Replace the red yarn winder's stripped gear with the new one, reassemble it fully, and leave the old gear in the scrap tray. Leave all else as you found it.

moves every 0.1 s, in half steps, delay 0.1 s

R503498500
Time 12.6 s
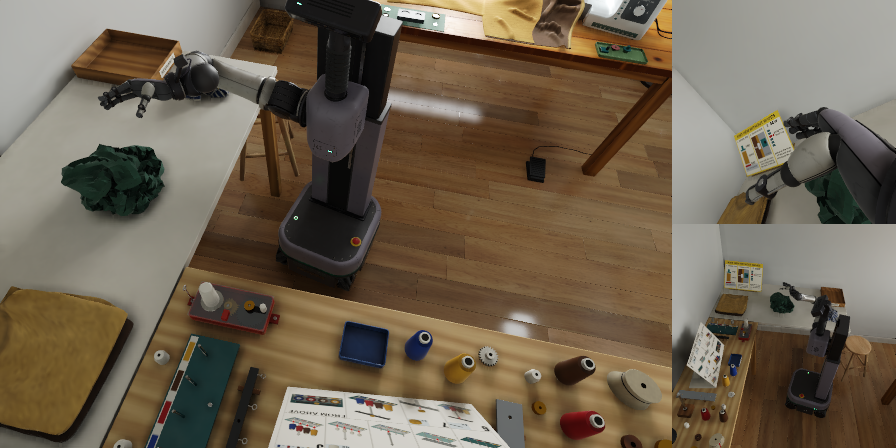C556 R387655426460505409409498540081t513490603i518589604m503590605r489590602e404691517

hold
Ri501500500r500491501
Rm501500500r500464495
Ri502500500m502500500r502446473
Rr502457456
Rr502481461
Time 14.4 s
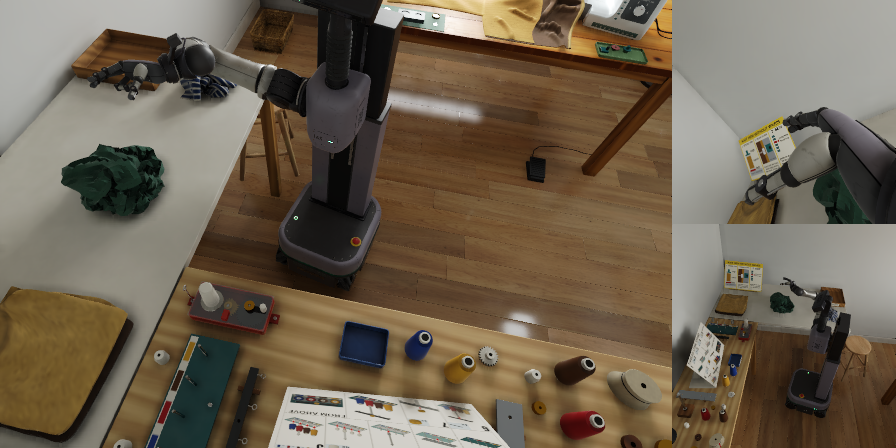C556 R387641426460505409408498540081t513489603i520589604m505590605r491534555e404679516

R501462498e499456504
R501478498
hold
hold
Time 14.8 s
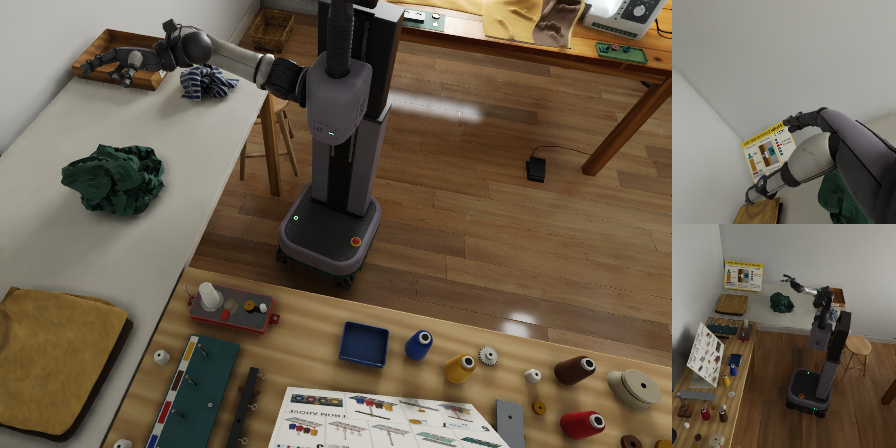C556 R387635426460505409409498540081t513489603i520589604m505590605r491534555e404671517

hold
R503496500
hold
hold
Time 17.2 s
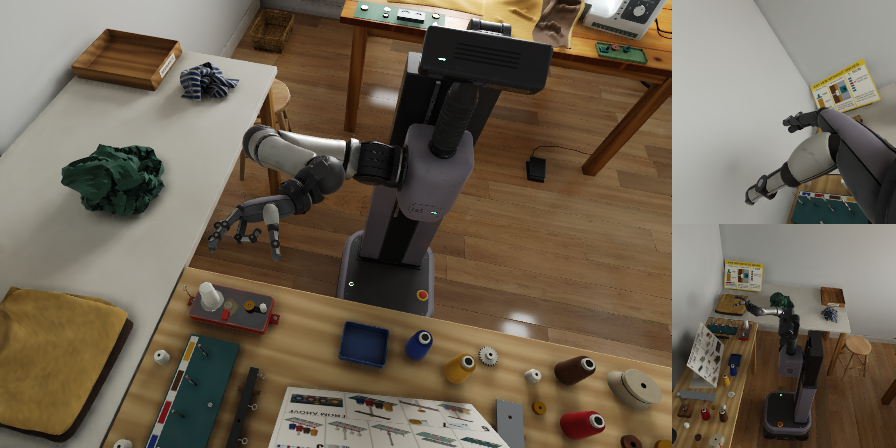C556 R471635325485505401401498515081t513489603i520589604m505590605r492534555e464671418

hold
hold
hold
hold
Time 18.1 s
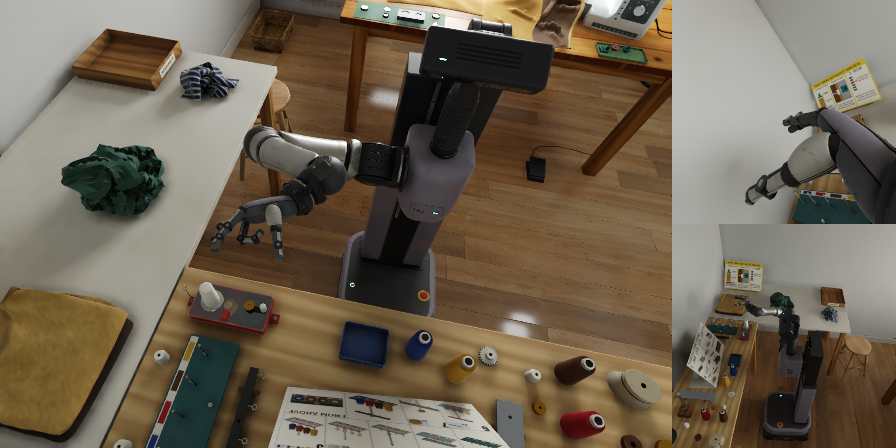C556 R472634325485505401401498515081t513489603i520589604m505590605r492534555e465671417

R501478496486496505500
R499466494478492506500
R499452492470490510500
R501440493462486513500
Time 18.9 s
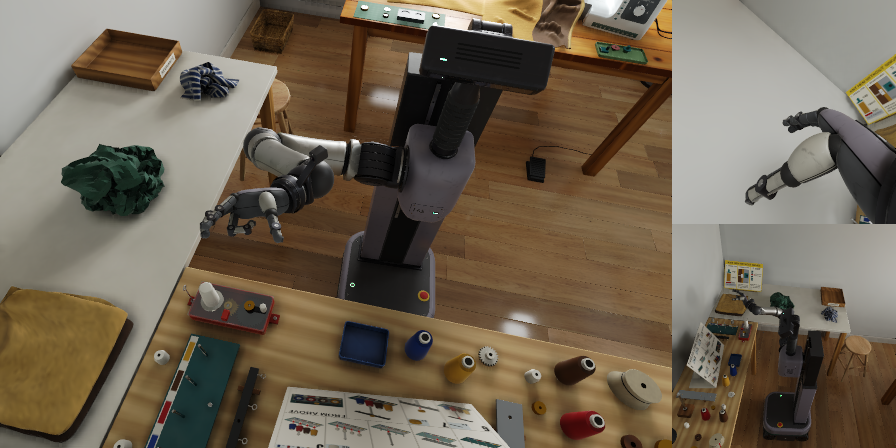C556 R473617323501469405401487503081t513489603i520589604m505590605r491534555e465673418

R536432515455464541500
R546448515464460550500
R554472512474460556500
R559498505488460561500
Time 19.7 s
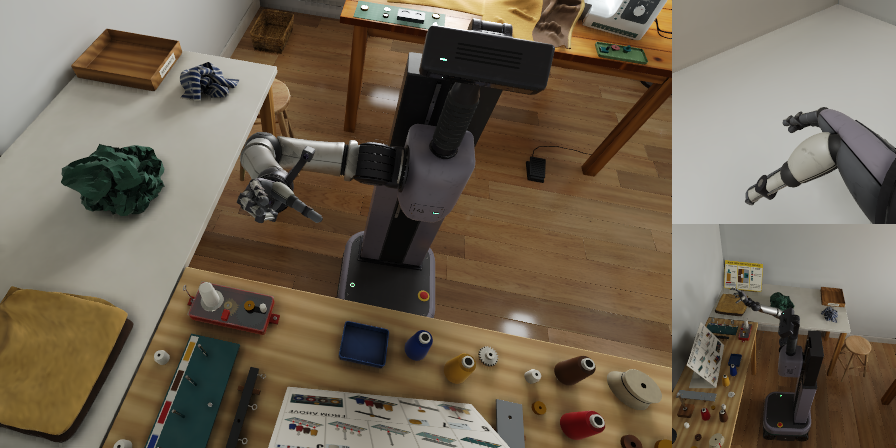C556 R490611326563471428433432469081t513489603i520589604m505590605r491534555e463682423

R490642467565492553500
R460662467577504547500
R433672476583516539500
R409674487588526530500
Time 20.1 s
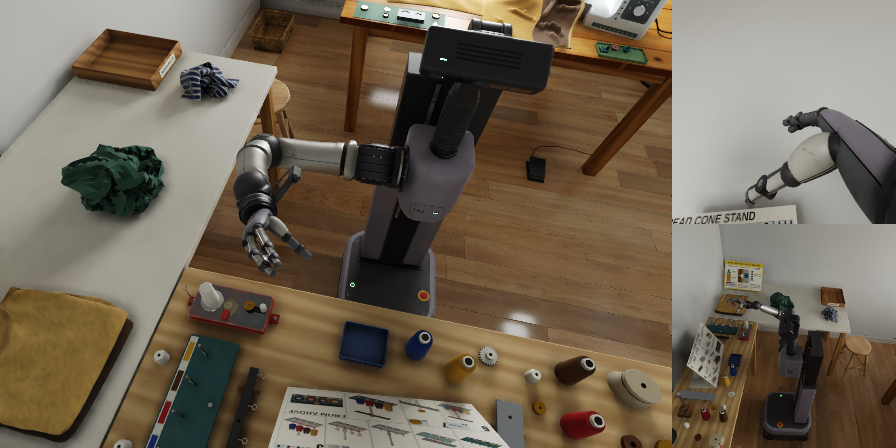C556 R487638320568520430456434439081t513489603i520589604m505590605r492534555e464686426

R390670506587536522500
R377660521583544516500
R374646539579550513500
R376628553572554508500
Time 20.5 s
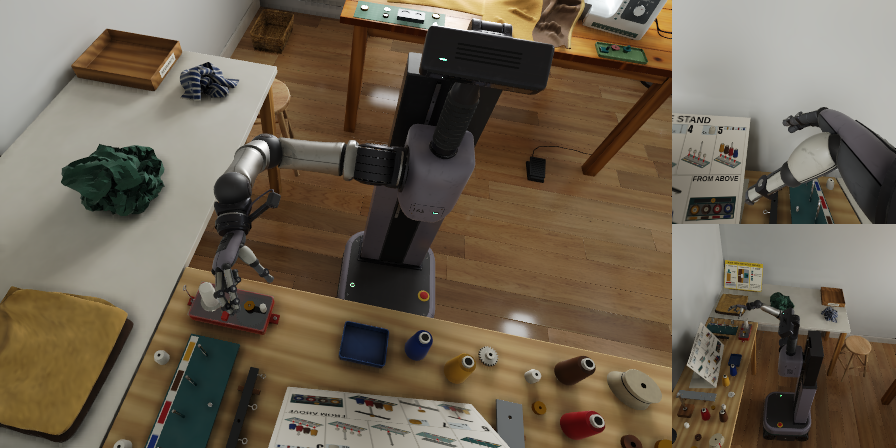C556 R467669322549562438448464423081t513489603i520589604m505590605r491534555e464690430

R385608563565556505500
R397590567556554503500
R414570565546548503500
R429554559536540503500
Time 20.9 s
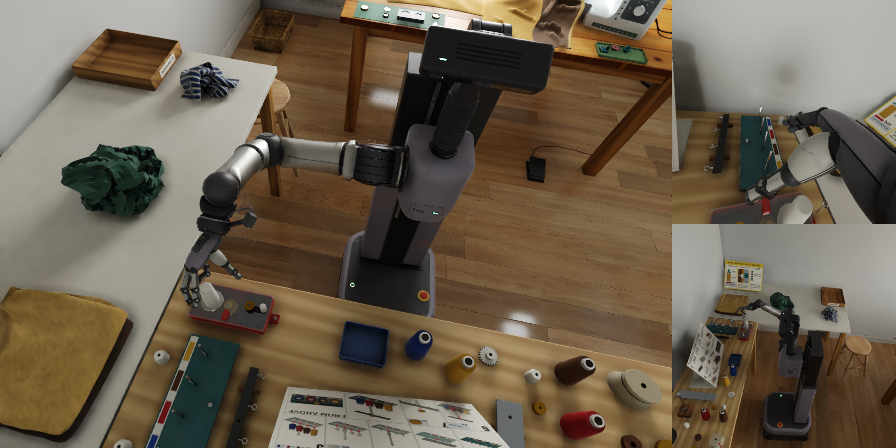C556 R447688333530583453424491435081t513489603i520589604m505590605r491534555e465692433

R448538548527532501500
R466524534520522500500
R483512519512514501500
R494504508
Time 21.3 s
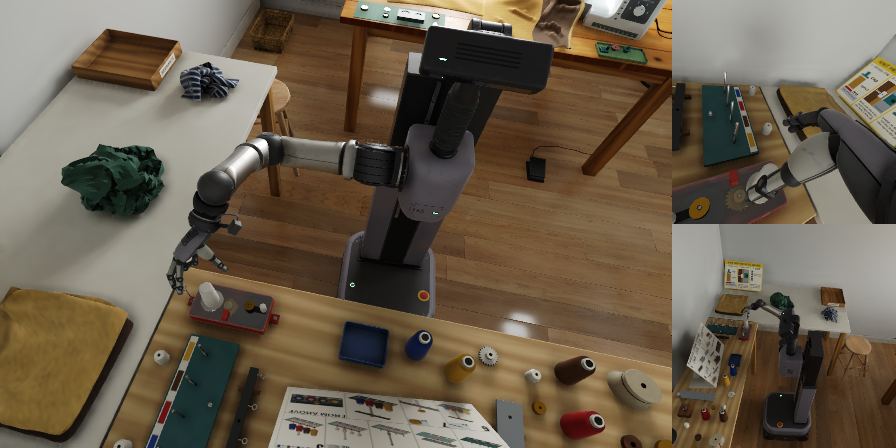C556 R437695341522590462414500449081t513489603i520589604m505590605r491534555e465693434

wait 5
R504498498
hold
hold
R503498500
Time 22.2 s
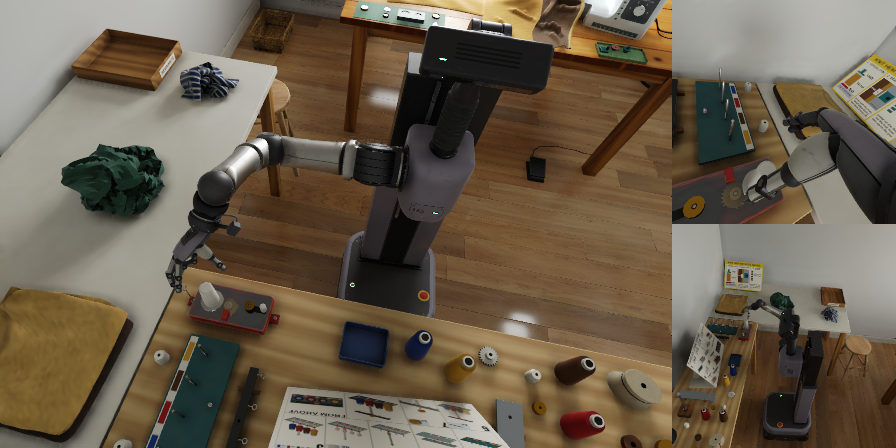C556 R437696342521591463413500451081t513489603i520589604m505590605r491534555e465693434

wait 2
R497512510t500507501i500490501m500493500
R491530518t500512501i500485501m500488500
R487552523t500513501i500487500m500488500
R488564521500502500500t500512500i500489500m500488500
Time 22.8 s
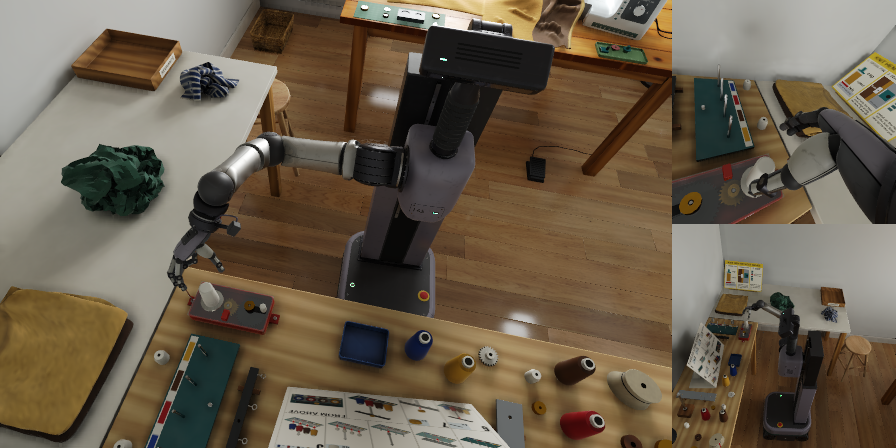C556 R436699344521591463413500451068t513498605i520577605m505581605r491534555e465694436

R494566511t500512500i500495500m500488500
R502558501t500506500i500495500m500490500
R506548492t500505500i500495500m500495500
R507538488t500504500i500497500
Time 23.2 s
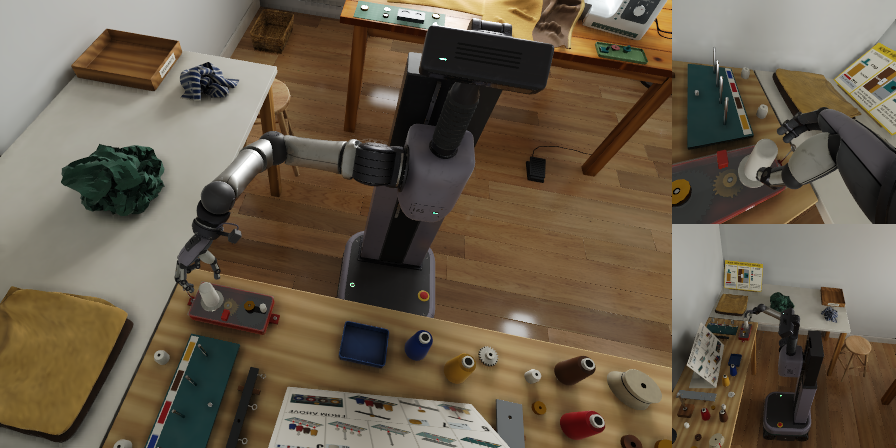C556 R435710346520591463413500452046t513510605i520569605m505568605r491534555e467698441

R508532486t501517497i499492499m500493498r500500498
R509526489t500503500i500498500m500497500r501500500
R507518491t500498500i500501500m500501500r500500501
R505510494t499499501i501497501m500498501r500500501
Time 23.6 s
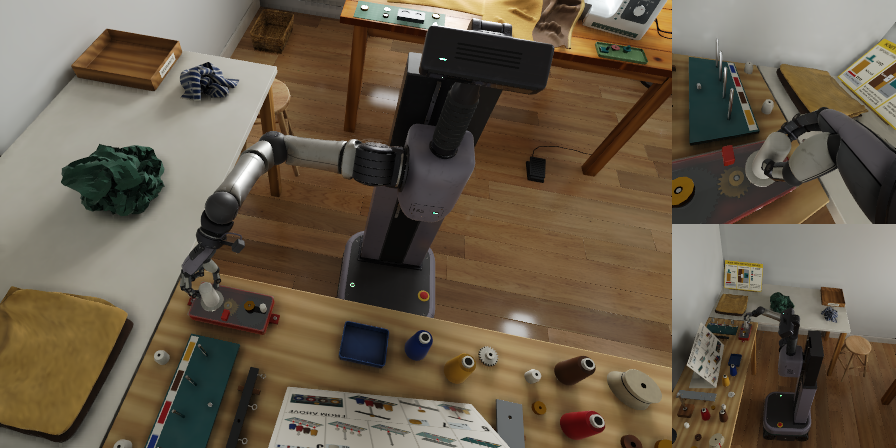C556 R436715344520591463413500452032t513518604i519563605m505563605r492534555e468698441

Rt500504500i500497500m500498500
Rt501517497i499491499m500491498r500500498
Rt500503499i500497499m500498499r500500499
Rt500498500i501500500m500498500r500500501
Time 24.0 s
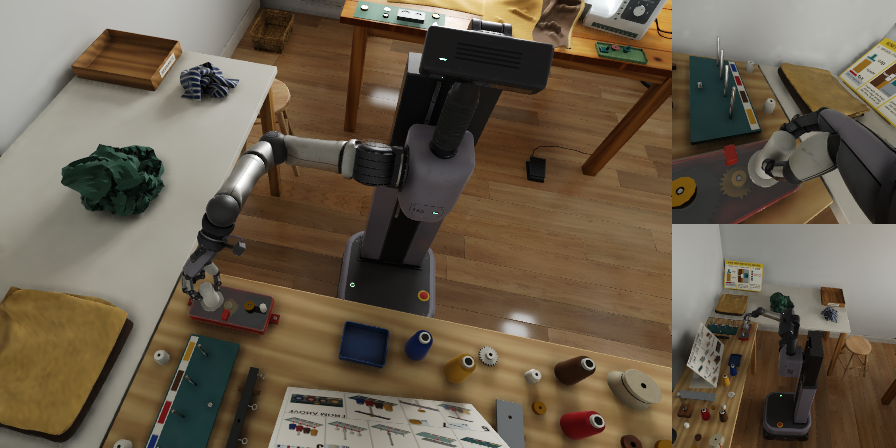C556 R436716343520591463413500452027t513521604i519560605m505561605r492534555e468698441

Rt500497500r500500501
Rt500504500i500498500
Rt501520495i499490498m500491497r500500498
Rt502527491i498486497m500487496
Rm500487495r500500497
Rt502525491i498486496m499486495
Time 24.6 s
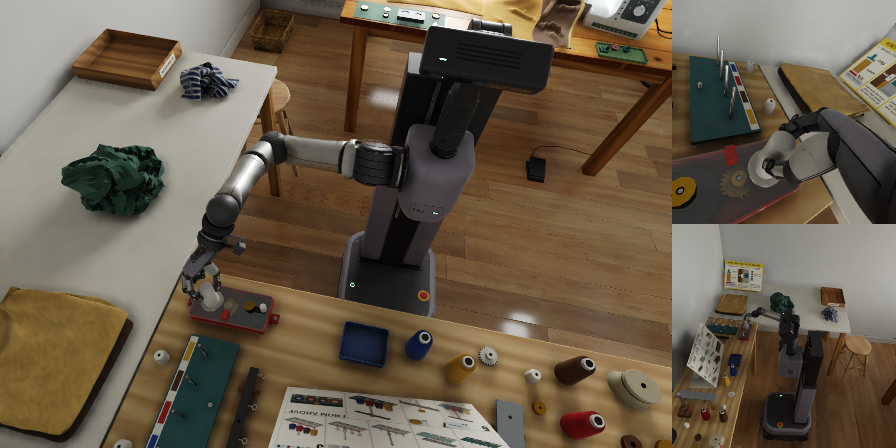C556 R436716343520591463412500452025t513522604i520558605m506561605r492534553e468698441

Rr500500498
Rr500500498
R502500501r500500498
hold
Rr500500498
R502498501t503529488i498485495m500485494
R502494501t503532486i498483495m500483494r500501498
R502488501t504535483i497481493m500481492
R502480501
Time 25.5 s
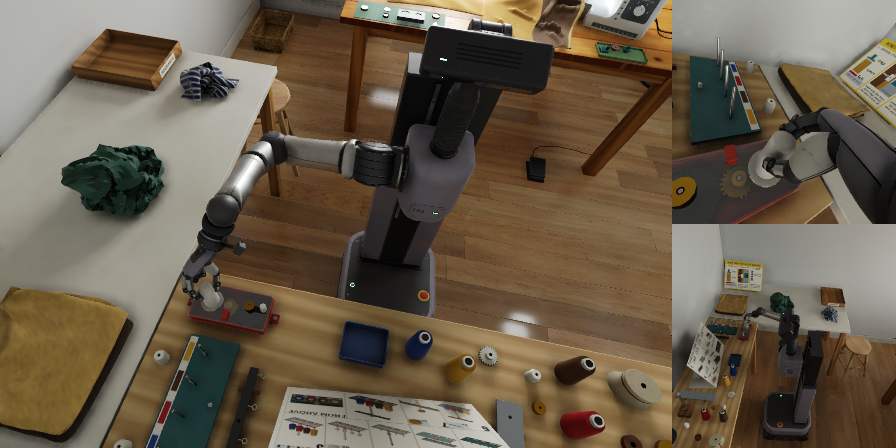C556 R436716343520591463413500452024t513522604i520558605m505560605r492534549e468698441

R502472501r500501499
R502464501
R502456501
R503476500
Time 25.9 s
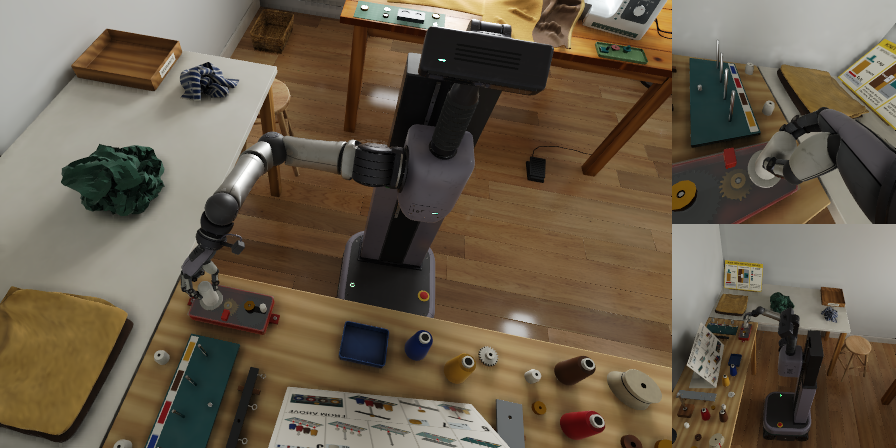C556 R436713343520591463412500452024t513522604i519558605m505560605r492535547e467698440

hold
hold
hold
R503484500t503532485i499483494m500484494r500501499
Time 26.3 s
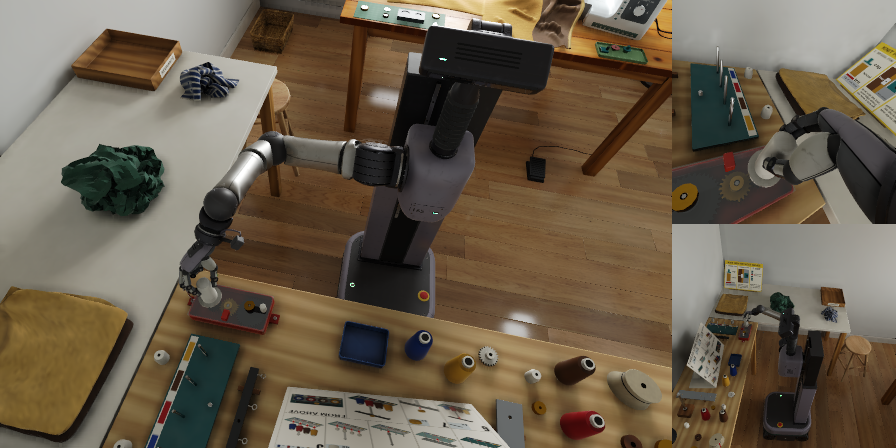C556 R436710343520591463412500452024t513522604i519558605m505560605r492536547e467697440

R503470500t502527489i499486496m500486495
R503454500t501523492i499488497m500488497
R502446501t501520493i498490497m499490497
R500438500t501518494i499491497m499490497
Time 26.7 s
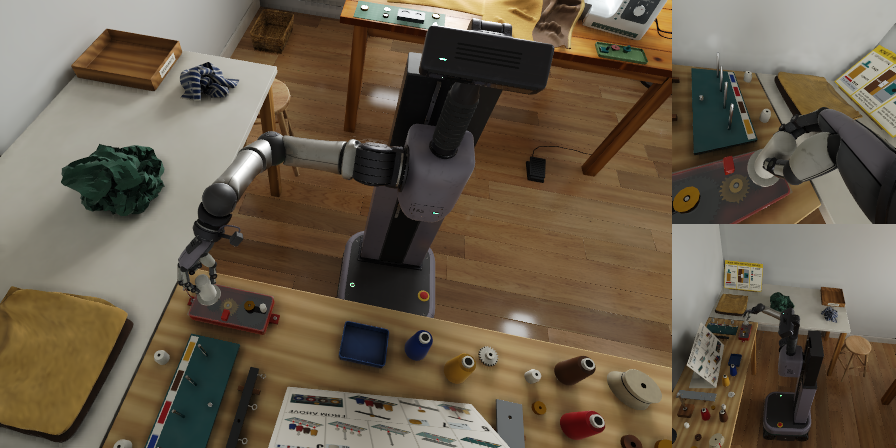C556 R436706343520591463412500452025t512522604i520558605m506561605r492537546e466696438

R500436500t502516495i499492498
R494440508t502515496m500491497
R485450519i499493498
R469468540t502514496
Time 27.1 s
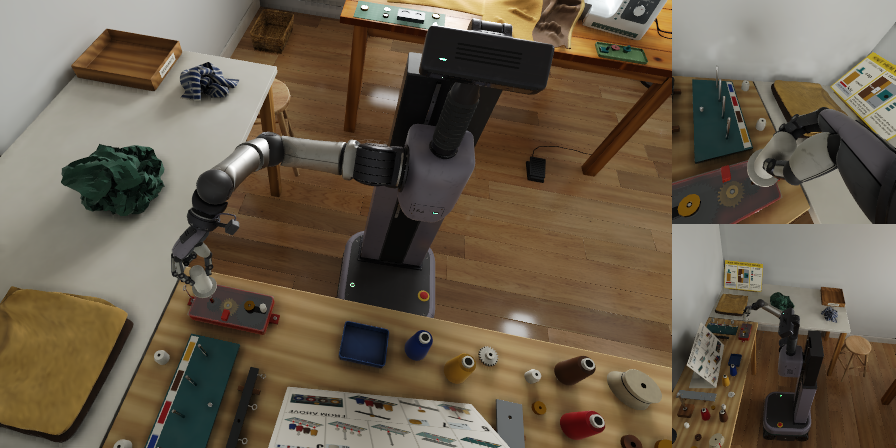C556 R435695344520591463412500452025t512521604i520558605m505561605r492537546e465693435

R453490557i499494499m500492498
R436514577502500501500
R426532587
R421546593t501513497
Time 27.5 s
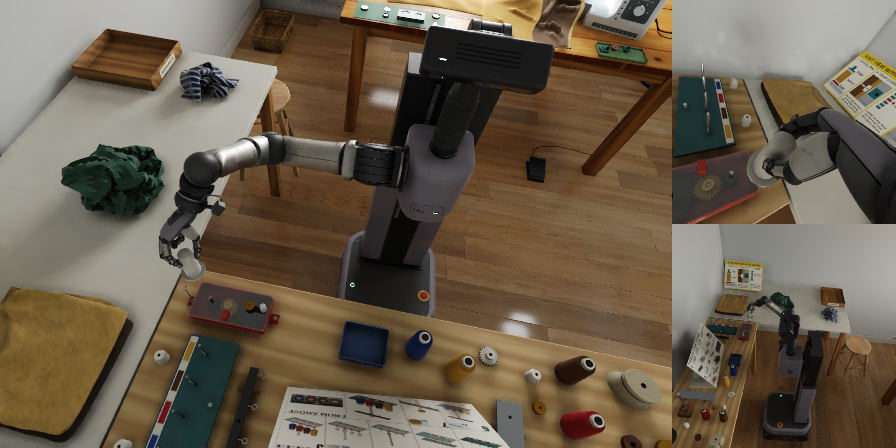C556 R426694354520591463413500452026t513521604i520559605m505561605r492537546e466695438

R421554593
R422558591502500501500
R423564590m500493498
R430570585
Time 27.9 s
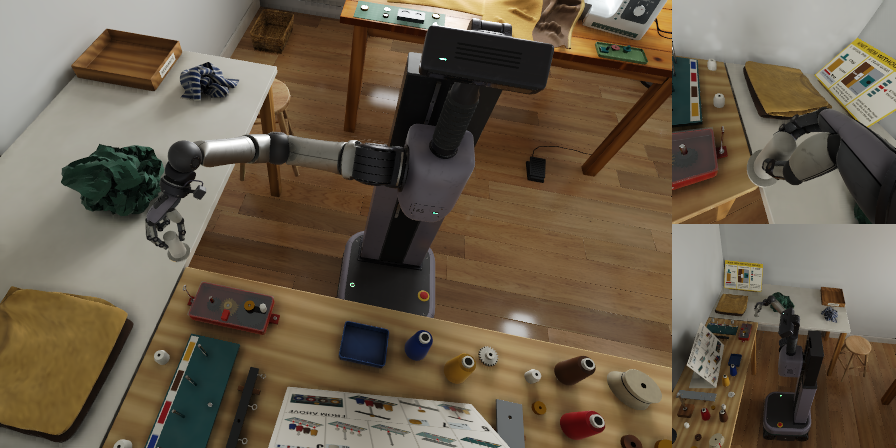C556 R412703370520591464413500451026t513521604i520558605m505560605r492537546e469701444

R438576574
R454574556
R469570537
R487558517502500501500
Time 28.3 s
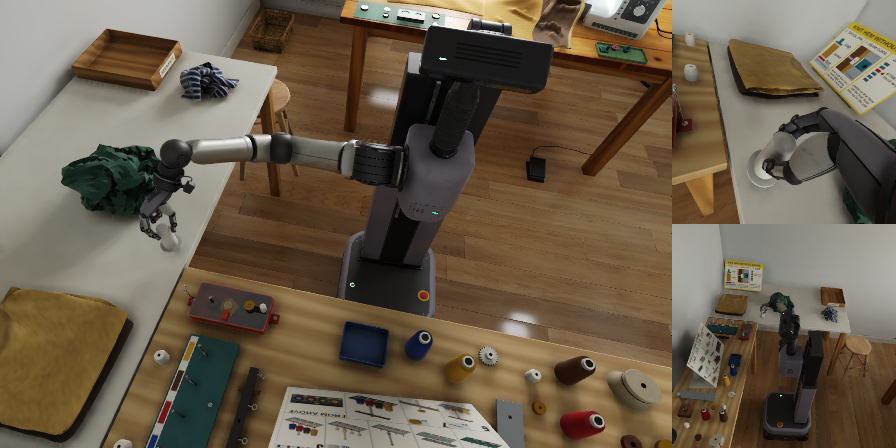C556 R402716382520591464413500451026t513521604i520558605m505561605r492537546e472705447

R495546506
R500532500
R503524500t501510498i499495499m500495499
Rt500504500i500498500m500498500
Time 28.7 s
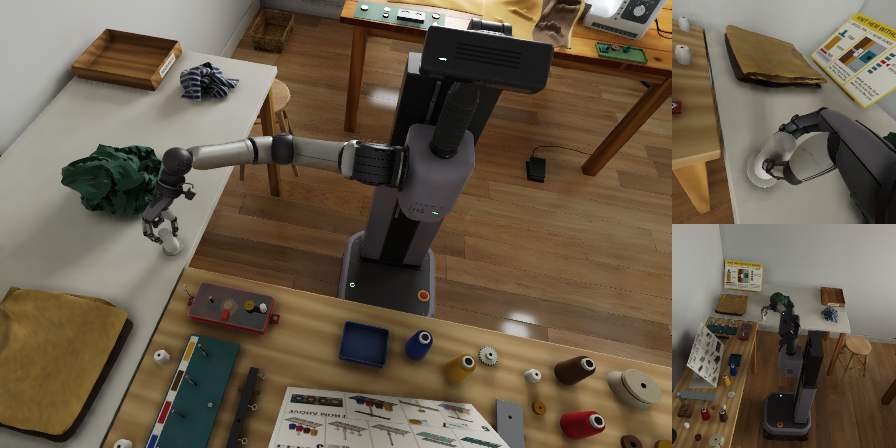C556 R401725384520591464413500451026t513521604i520558605m505561605r492537546e473707449

Rt500499500i500501500m500501500
R501502498t500498500i500502500m500502500
Rt500497500i500503500m500503500
Rt500496500i500504500m500504500
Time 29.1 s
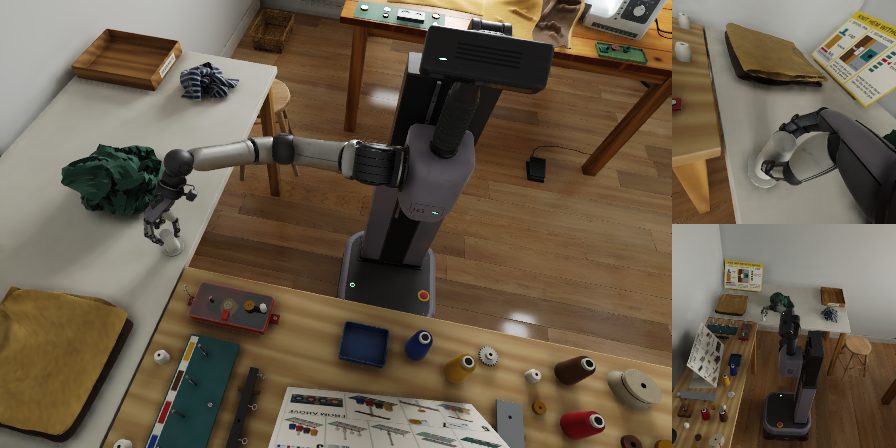C556 R401726384520591464413500451030t513519604i520560605m505562606r492537546e473707449

Rt500495500i500505500m500504500r500499504
Rm500502500
Rr500499504
R501494498r500499505
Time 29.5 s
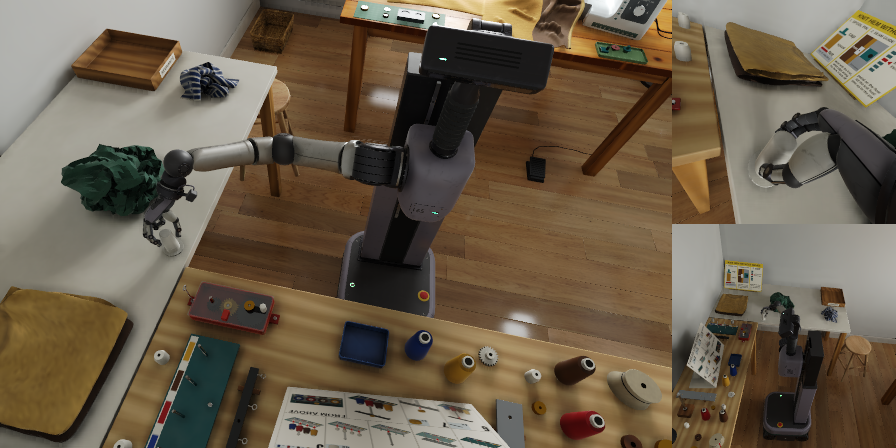C556 R401726384520591464413500451039t512514604i520565606m505566606r492536550e473707449

R501482498t500499500
R503468500r500499504
R503454500
R504444498502502501500t500503500i499497500m500496500
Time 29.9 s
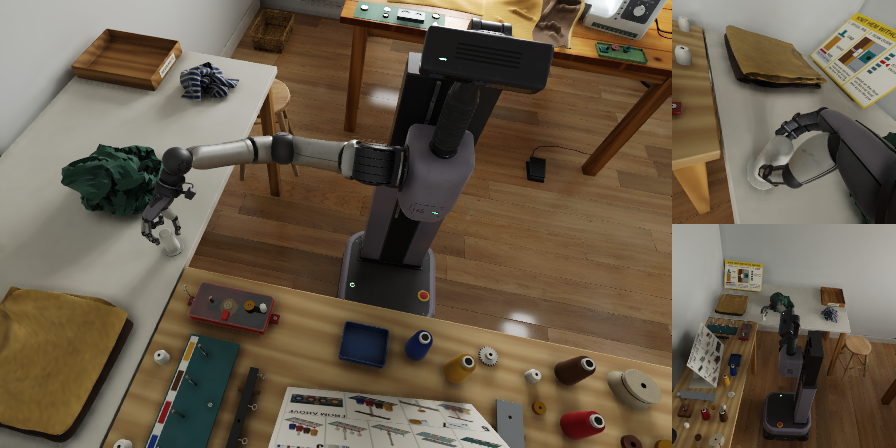C556 R401723384520591464413500451040t512513604i520565605m505566606r492534555e473706449

R514440488503502502500t500505500m500497499
R528440476508502503500t500503500m500497500
R555448459512502507500t500505499i500497499m500497499
R578456439514502508500t501500500i500499500m500499500
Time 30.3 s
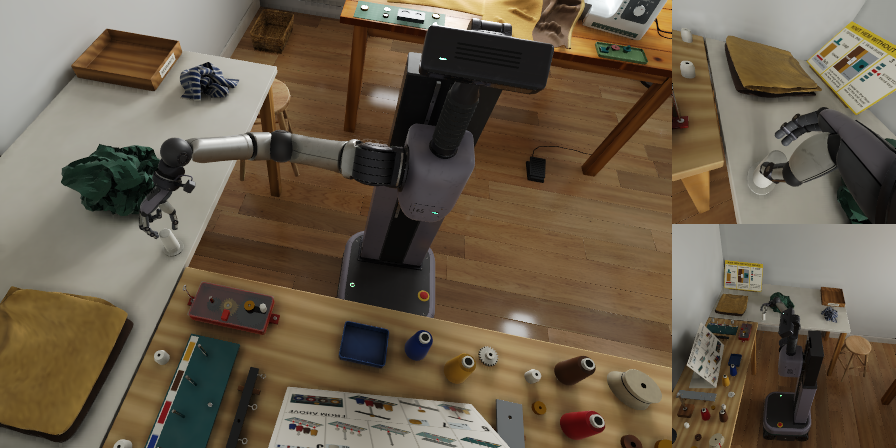C556 R403713382518592466412500452033t512517604i520563605m505563605r492534555e472703448

R599468425518502509500t500499500
R608480416518502509500e491486488
R613490413518504509500e487484477
R614496411518504509500
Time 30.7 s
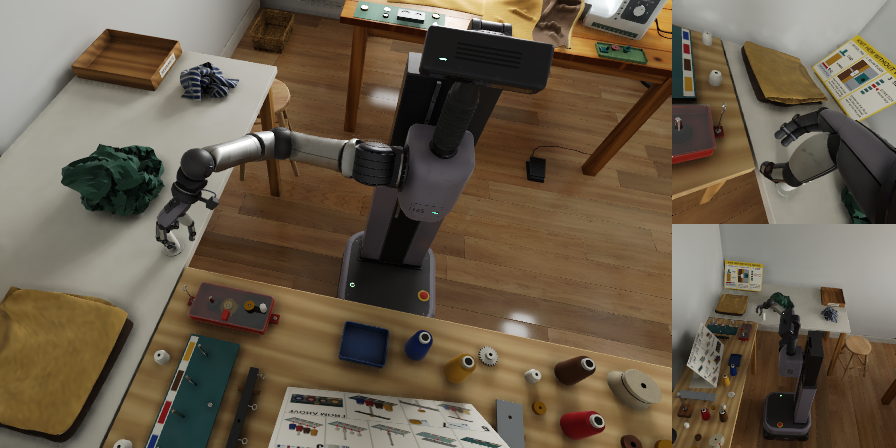C556 R419708370512596476411500454033t513517604i520562605m505562605r492534555e471701448

R614498411518504509500
R614502411518502509500
R611504412518502509500
R610506413518502509500
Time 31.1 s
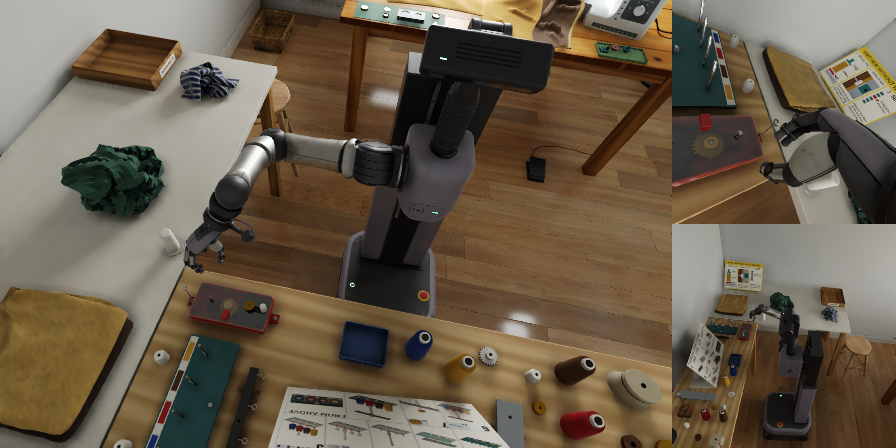C556 R439708355506599487410500456033t513516604i520562605m505562605r492534555e467696441

R601506421517504508500
R591506431515502507500
R570510448512502504500
R552510462508500503500
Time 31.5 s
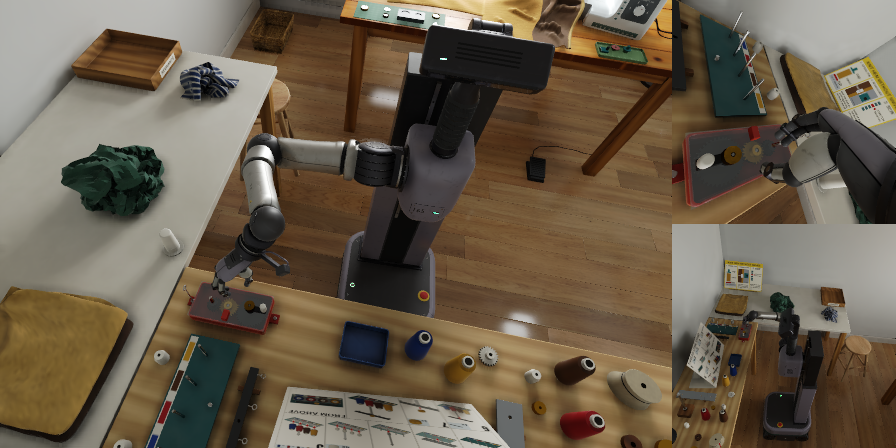C556 R455710342501600497410500457033t513516604i520562605m505562605r492534555e464687427

R529508479504502501500
R513502490502500501500
hold
hold
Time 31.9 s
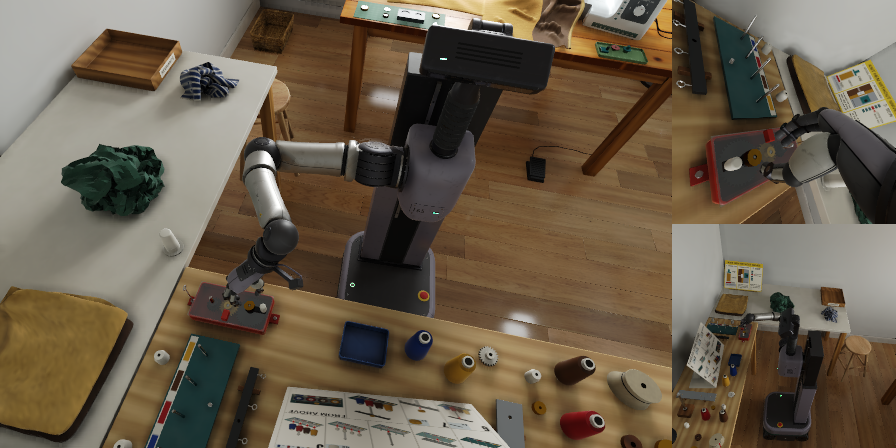C556 R460711338500600500409500458033t513516604i520562605m505562605r492534555e463684420

R502498501500500500500
R502500501
R502510501
R500524500
R500540500500502500500
R500550500
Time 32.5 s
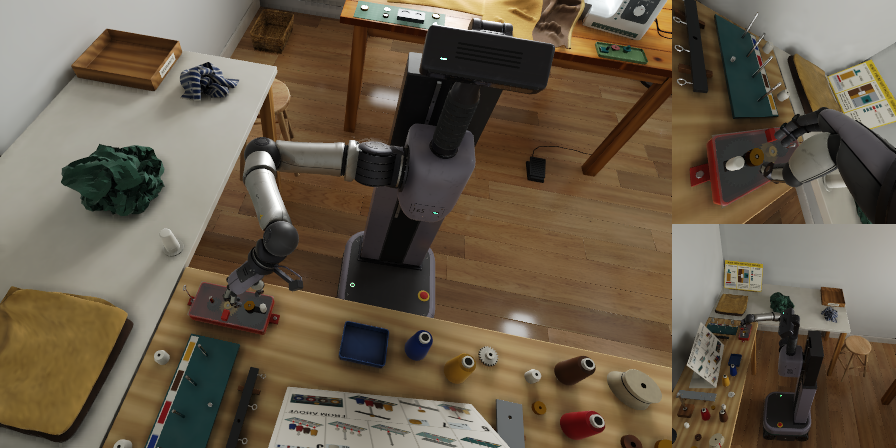C556 R460714338500600500409500458033t513516604i520562605m505562605r492534555e463684421

R501552498500504500500
R500548500
R500536500
R500526500t500504500i500495500m500496500
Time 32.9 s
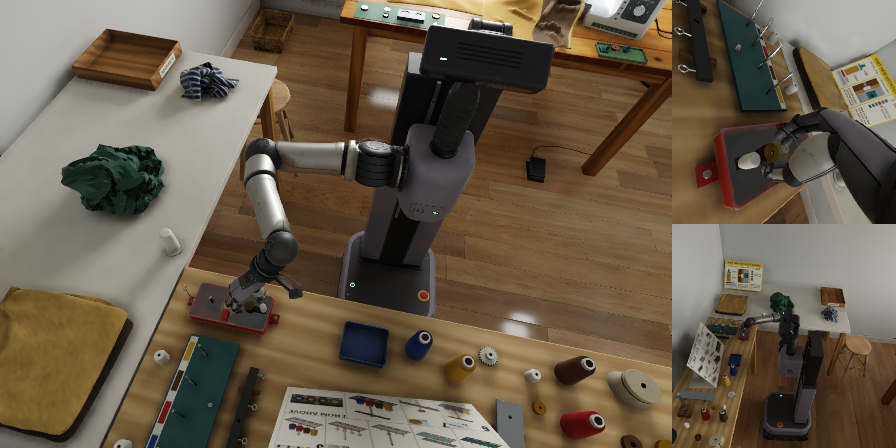C556 R460722338500600500409500460033t513516604i520562605m505562605r492534555e463685421

Rt500505500m500495500
R503504500500502500500i500494500m500495500
Rt500504500i500494500m500495500
R503498500500492500500t500504500i500494500m500495500
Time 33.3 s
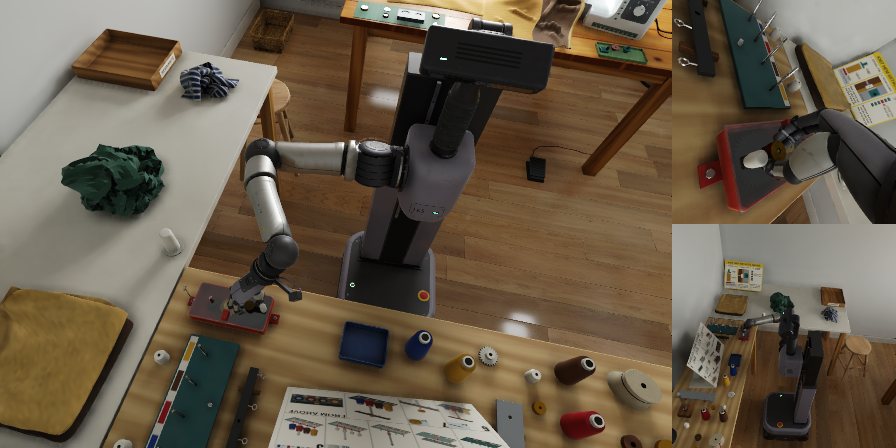C556 R460725338500600500408500460023t513521604i520556606m505557605r492534555e463686422

R502498501500454500500t500504500i500494500m500495500
R502498501500410500500t500499500i500498500m500499500
R502498504500378500500t500508498i499495498m500496498r500500499
R502498504499366502500t501516495i499491496m500492496r500500497
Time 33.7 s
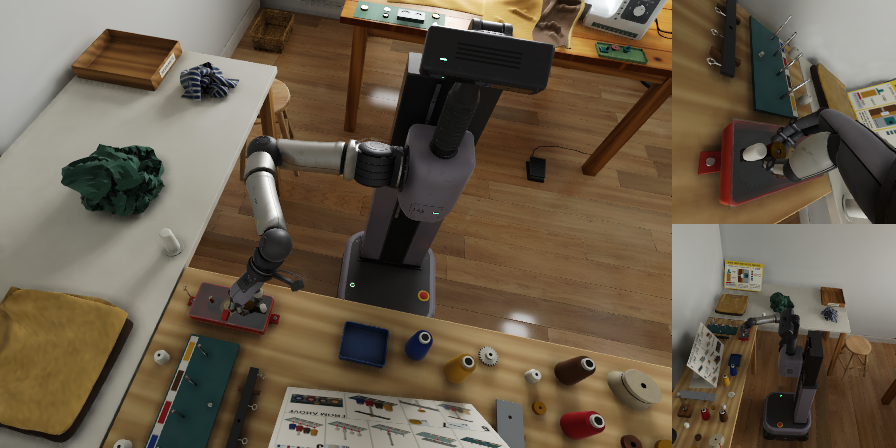C556 R460725338501600501425501433019t513522605i520553606m505555606r492534555e464688426

R500498503499362502500t501522492i498488495m500489495
R499498502497362500500i498487496
R497496500497362500500t501519493i498488496r500500498
R497496500497370500500r500500498
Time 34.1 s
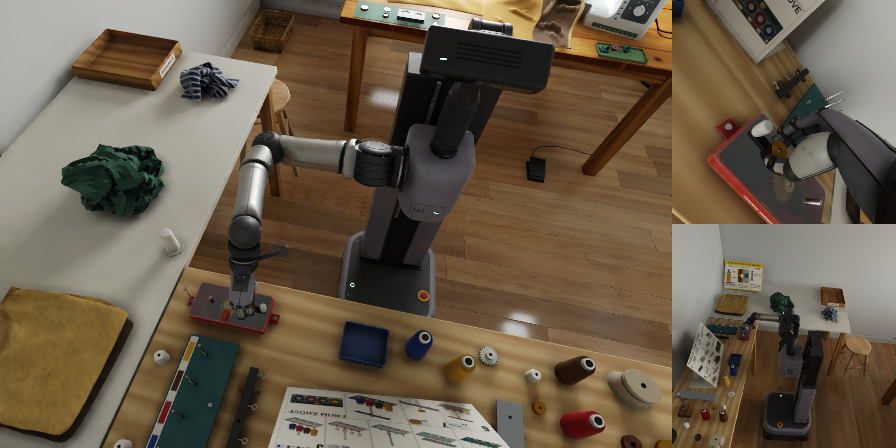C556 R460725338500600501497501400016t514525604i520553606m505554605r492534552e465692434

R498496499497408500500r500500498
R498496499498452499500t500519493r500500498
R500496500498484499500
Rr500500498
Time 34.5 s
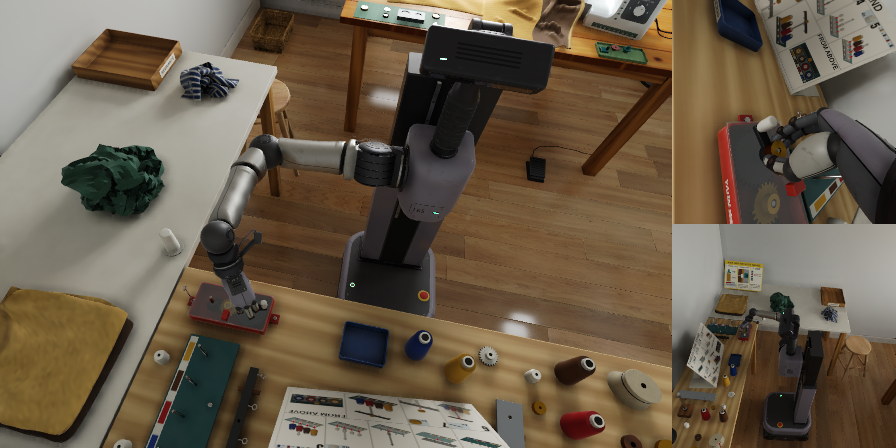C556 R459725338500600500546500411016t514525604i521553606m506554605r492534550e464690429

hold
Rt500515495i498491497m499492497
Rt500505499i499497499m500497499r500500501
R500498500502510501500t500499500i500501500m500501500
R500498500502546501500t500498500i500502500m500502500
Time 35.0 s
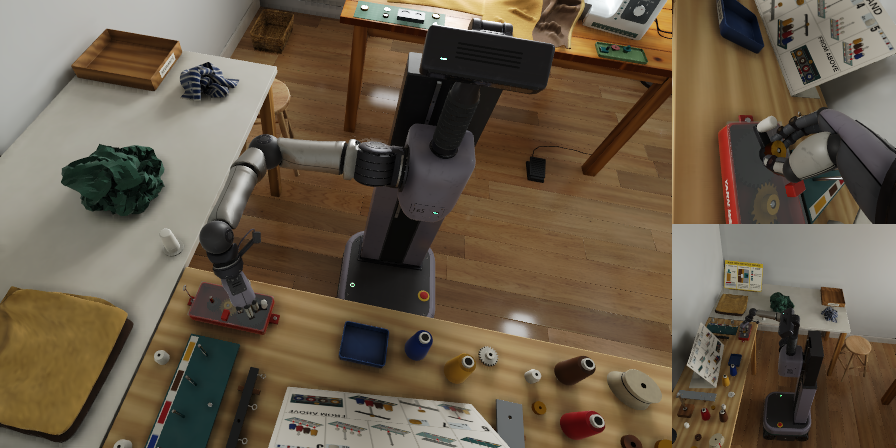C556 R459725338500600499547499412017t514524604i521553606m505555605r492534549e464689429

R503498500502590501500t500497500i500503500m500503500
R503498500500620500500t500497500i500503500m500503500
R504498498500634500500t500498500
R504498498498636499500
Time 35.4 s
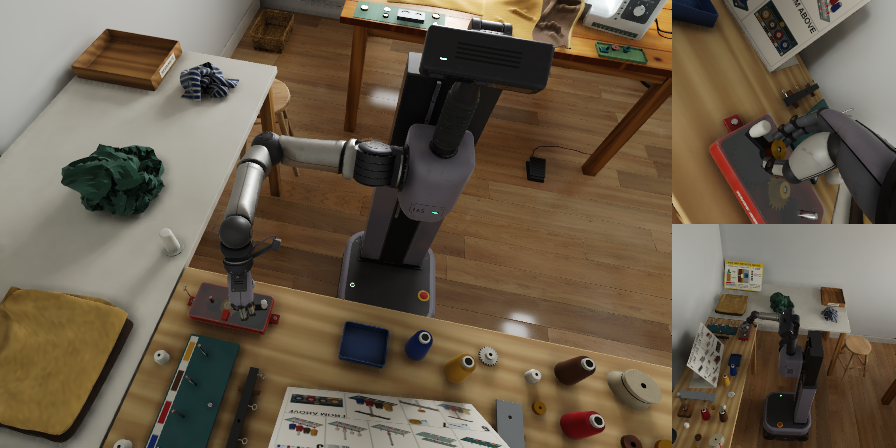C556 R459725338500600501497501400024t514521604i521557606m505558605r492534549e465692434

R502496497497638500500i500502500r500500501
R501496496497638500500t499499500i499502499r500500503
R501496496498632503500t498503501i499495500m500495500r500500506
R501496496498592503500
